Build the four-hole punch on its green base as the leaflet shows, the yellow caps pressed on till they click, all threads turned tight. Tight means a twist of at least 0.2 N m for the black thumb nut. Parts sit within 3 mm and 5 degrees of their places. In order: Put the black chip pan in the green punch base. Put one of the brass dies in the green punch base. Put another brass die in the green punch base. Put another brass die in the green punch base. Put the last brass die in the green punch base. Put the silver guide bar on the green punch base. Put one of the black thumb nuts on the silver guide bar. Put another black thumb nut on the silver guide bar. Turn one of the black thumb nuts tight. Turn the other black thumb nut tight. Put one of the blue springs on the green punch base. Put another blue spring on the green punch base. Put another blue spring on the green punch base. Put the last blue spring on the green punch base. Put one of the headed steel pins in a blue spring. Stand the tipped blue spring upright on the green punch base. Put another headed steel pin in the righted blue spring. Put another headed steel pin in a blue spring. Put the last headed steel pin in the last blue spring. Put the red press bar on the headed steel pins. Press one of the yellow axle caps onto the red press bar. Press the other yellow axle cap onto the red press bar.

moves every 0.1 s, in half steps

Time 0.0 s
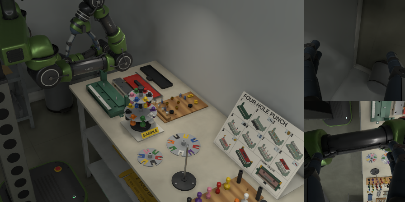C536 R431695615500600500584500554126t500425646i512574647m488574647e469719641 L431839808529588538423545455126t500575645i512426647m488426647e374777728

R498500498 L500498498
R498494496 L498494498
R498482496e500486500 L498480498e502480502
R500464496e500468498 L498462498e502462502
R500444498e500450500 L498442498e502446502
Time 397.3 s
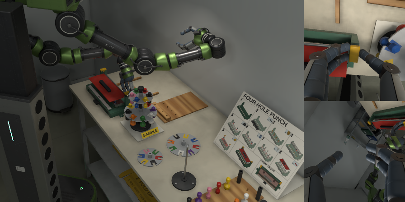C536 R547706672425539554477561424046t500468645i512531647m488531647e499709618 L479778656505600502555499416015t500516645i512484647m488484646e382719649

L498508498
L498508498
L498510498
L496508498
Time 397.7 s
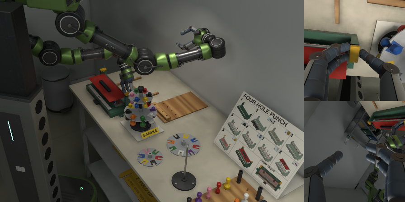C536 R547706672425539554477561424046t500468645i512531647m488531647e499709618 L479779656505600502555499416015t500516645i512484647m488484646e382719649

L496508498
hold
hold
hold
hold
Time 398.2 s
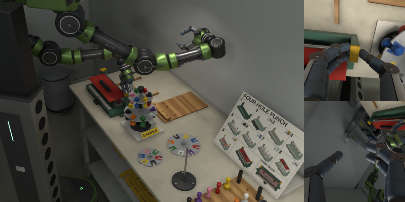C536 R547706672425539554477561424046t500468645i512531647m488531647e499709618 L479780656505600502555499416015t500516645i512484647m488484646e382719649

Lt500493497i500507497m500505498
Lt500487494i500512495m500510497
Lt500481491i500516493m500514495
L498502498t500481491i500516493m500515494
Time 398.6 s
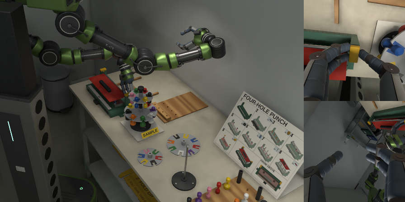C536 R547706672425539554477561424046t500468645i512531647m488531647e499709618 L479780656505600502555499416013t500515644i512485646m488484646e382719649

L498506498i500517493m500515494
L496510498
L496512498
L496516498t500479490i500519492m500517493
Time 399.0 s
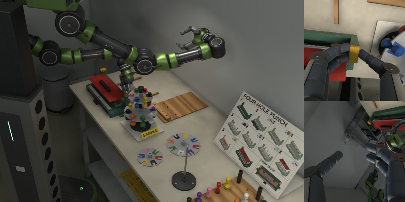C536 R547706672425539554477561424046t500468645i512531647m488531647e499709618 L479781656505600502555499416013t500515644i512485646m488484646e383718649

L496518498t500476488i500521490m500520492
L496518500t500474486i500524489m500522491
L496516500500498500500
Lm500521491
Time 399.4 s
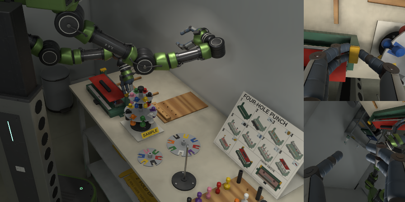C536 R546706672425539554477561424046t500468645i512531647m488531647e499709618 L479781656505600502555499417012t500514644i512485646m488485646e383718649

hold
L496516500500500500500
Li500522491m500522491
hold
L496512500
L496510500
L496508500
L496506500
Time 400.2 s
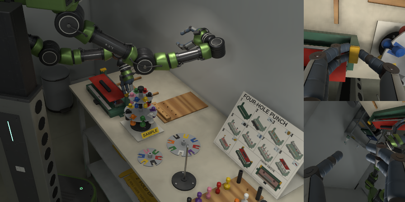C536 R547706672425539554477561424046t500468645i512531647m488531647e499709618 L479781656505600502555499417012t500514644i512485646m488485646e383718649

L496502500
L496500500
hold
L496498500
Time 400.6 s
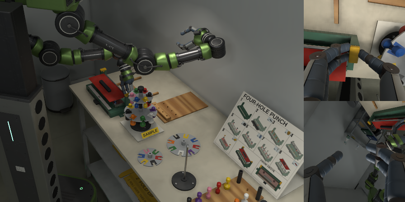C536 R547706672425539554477561424046t500468645i512531647m488531647e499709618 L479781656505600502555499417013t500515644i512485646m488485646e383719649

hold
L496496500
L496494500
hold
L496492500
L496490500
hold
L496488500
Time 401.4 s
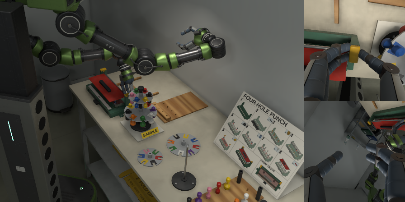C536 R547706672425539554477561424046t500468645i512531647m488531647e499709618 L479781656505600502555499417013t500515644i512485646m488485646e382719649

L496498498
hold
hold
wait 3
L496494500t500480491i500516494m500515494
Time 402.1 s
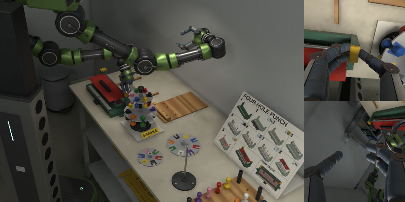C536 R547706672425539554477561424046t500468645i512531647m488531647e499709618 L479781656505600502555499417013t500515644i512485646m488485646e382719649

L496492498t500494498i500505499m500505499
L498490498t500501500i500499500m500499500
L498488498t500502500i500498500m500498500
L498482498t500503499i500497499m500497499
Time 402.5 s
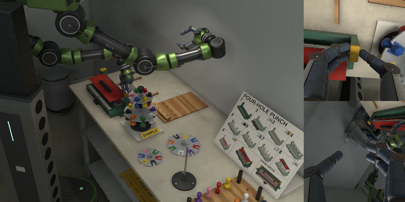C536 R547706672425539554477561424046t500468645i512531647m488531647e499709618 L479780656505600502555499417018t500518645i512483647m488483647e382719649

L496474498t500504500i500495500m500496500
L496468498t500514500i500487500m500487500
L494458497t500517501i500483501m500483501
L475442492500500502500i500486500m500486500
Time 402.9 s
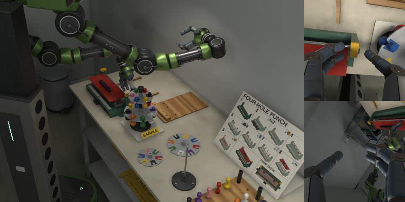C536 R547706672425539554477561424046t500468645i512531647m488531647e499709618 L479775656505600502555499417045t500532645i512470647m488470647e382719649

L453424488498500504500
L426410482498500502500
L410402480500500498500
L393406475502500496500
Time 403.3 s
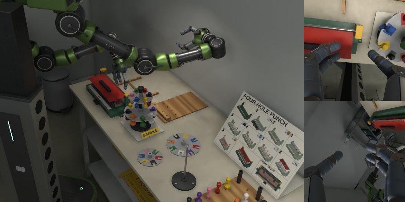C536 R547706672425539554477561424046t500468645i512531647m488531647e499709618 L469762653505600501555498417054t500536645i512465647m488465646e375726648

L386416476502500496500
L392438477
L408458480500500502500
L437478487500500504500
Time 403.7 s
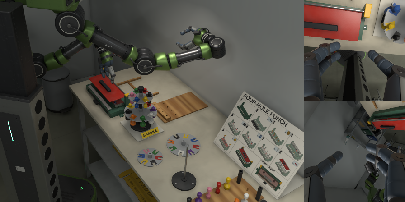C536 R547706672425539554477561424046t500468645i512531647m488531647e499709618 L453752650507600502555498417054t500536645i512465647m488465646e365734645

hold
hold
hold
hold
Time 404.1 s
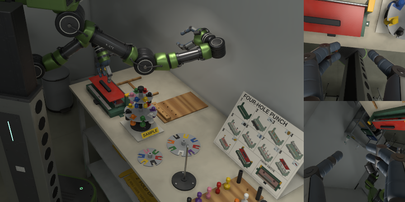C536 R547706672425539554477561424046t500468645i512531647m488531647e499709618 L451751649505600502555499417054t500536645i512465647m488465646e363736645

hold
hold
hold
hold
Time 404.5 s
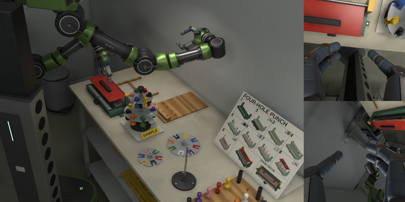C536 R547706672425539554477561424046t500468645i512531647m488531647e499709618 L451751649505600502555499417054t500536645i512465647m488465646e363735645

hold
hold
hold
hold
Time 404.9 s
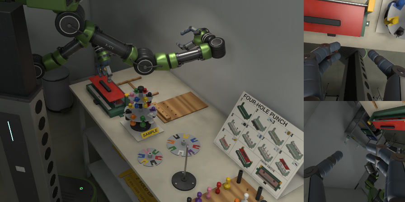C536 R547706672425539554477561424046t500468645i512531647m488531647e499709618 L451751649505600502555499417054t500536645i512465647m488465646e363735645

done
